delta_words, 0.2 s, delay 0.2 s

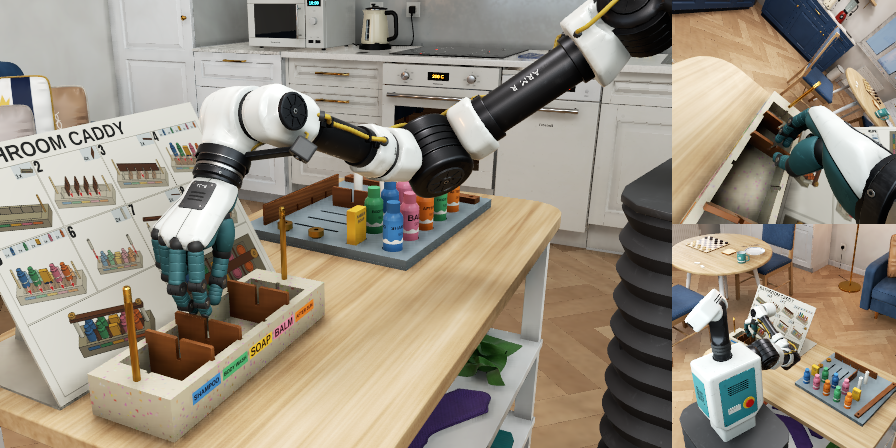R -153 340 737, -1 100 -1, -42 -2 -91, 14, tips 15 32 124, 24 61 126, 7 62 125, -10 40 66, -22 39 60. Base. Camera 429, 0 32 95, 100 1 0

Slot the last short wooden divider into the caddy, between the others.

R right 4 up 73 away 42 ccw 11 close 1t500500500i500501500m500500500r500500500l500500500
